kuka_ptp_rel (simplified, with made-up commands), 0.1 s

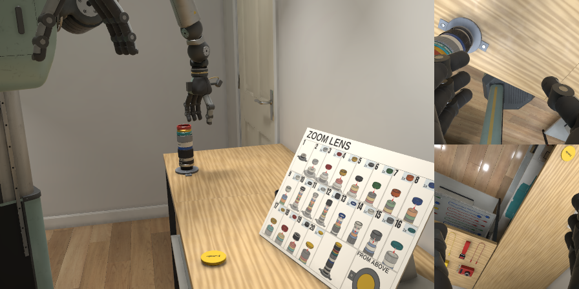R joints 135 -2 -116 81 -71 48 81, 516 44 1348, 0 0 -100, 0 100 0, 126, tips 0 -75 145, 23 74 147, 0 74 147, -23 74 147. L joints 10 128 -108 106 4 22 -105, -21 681 1070, -1 -1 -100, 100 -9 0, 77, tips 0 48 145, 23 -46 146, 0 -47 146, -23 -46 147. Torso joints 921. Base. Camera 1231 -270 1363, -75 61 -24, 64 77 -5

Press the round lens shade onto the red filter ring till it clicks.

R: PTP_REL {A1 0.05, A2 0.11, A3 0.03, A4 0.10, A5 -0.01, A6 0.00, A7 -0.01}
L: PTP_REL {A1 -0.07, A2 -1.20, A3 4.17, A4 -0.17, A5 -3.34, A6 -1.00, A7 1.50}
L: GRIP(76.7)
